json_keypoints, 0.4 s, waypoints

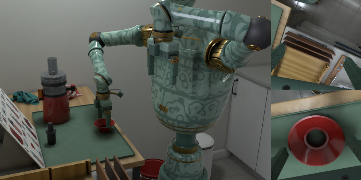R 303 -268 60, 0 0 -100, 15 99 0, 110. L 344 230 433, 0 0 -100, 0 100 0, 110. Base. Camera 1003 1070 775, -52 -78 -35, -84 55 1
{"right": {"points": [303.6, -268.4, 180.2, 293.8, -332.5, 60.3, 313.1, -204.4, 60.2]}, "left": {"points": [343.6, 229.6, 553.2, 343.5, 294.6, 433.3, 343.6, 164.6, 433.2]}, "base": [0.0, 0.0, 0.000]}

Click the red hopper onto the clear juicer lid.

{"right": {"points": [303.9, -268.4, 163.4, 294.3, -332.4, 43.4, 313.6, -204.3, 43.5]}, "left": {"points": [343.5, 229.0, 553.9, 343.4, 294.1, 433.9, 343.5, 164.1, 433.9]}, "base": [0.1, 0.1, 0.000]}
